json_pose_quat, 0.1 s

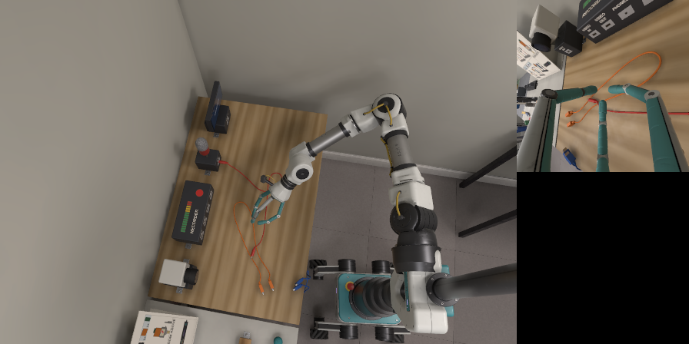R 535 -264 86, 56 53 -63, -46 -44 -77, 24, tips 0 -18 199, 16 9 200, -16 9 200. Camera 454 59 1619, 5 -32 -95, -100 -4 -4
{"arm": {"position": [0.535, -0.264, 0.086], "rotation": [0.392, -0.830, 0.358, -0.170], "gripper": 0.024, "thumb": [0.000, -0.018, 0.199], "index": [0.016, 0.009, 0.200], "middle": [-0.016, 0.009, 0.200]}}

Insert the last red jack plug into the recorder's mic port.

{"arm": {"position": [0.520, -0.203, 0.073], "rotation": [0.406, -0.863, 0.273, -0.129], "thumb": [0.000, -0.019, 0.199], "middle": [-0.017, 0.009, 0.200]}}
